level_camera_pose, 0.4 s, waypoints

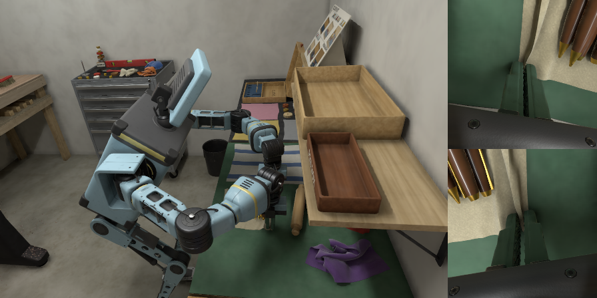R 102 818 798, 0 100 0, 99 0 -14, 6. L 138 818 992, 0 100 1, -99 0 17, 2. Base. Camera 833, -4 52 86, 100 8 0
R526705449500600500599500486006 L535704498500600501401500517002 B500500500

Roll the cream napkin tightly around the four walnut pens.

R524700450500600500599501486006 L532699499500600501401500517000
